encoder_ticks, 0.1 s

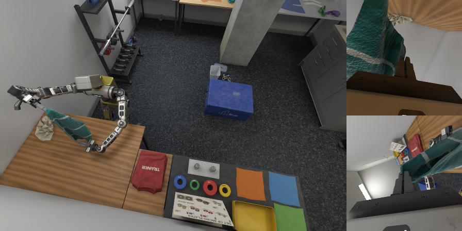R joints 124 24 -58 49 -59 89 -111, 481 -79 1456, 27 84 -47, -15 -45 -88, 3. L joints 70 18 -77 47 -17 66 -98, 563 -33 1000, -8 -100 -4, 100 -8 0, 3. Torso joints 401. Base. Camera 859 855 2361, -48 -6 -87, -17 98 2
3461,2322,1392,2608,1376,3066,786,3,2840,2250,1170,2588,1850,2797,932,3,401,0,0,2048

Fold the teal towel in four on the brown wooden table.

3463,2331,1387,2628,1372,3058,821,1,2857,2348,1159,2718,1828,2743,975,0,401,0,0,2048
